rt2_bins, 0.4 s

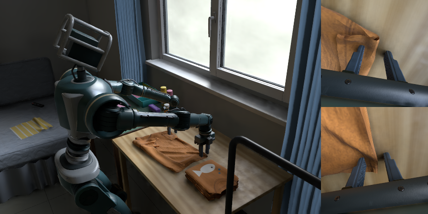R 583 -156 756, -2 0 -100, 100 9 -2, 36. L 568 143 755, -10 -1 -99, 99 4 -10, 40. Base. Camera -272 -1196 1674, 45 79 -42, 86 -52 -5

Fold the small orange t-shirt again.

0 128 128 125 128 128 128 171 128 128 128 128 128 128 161 128 128 128
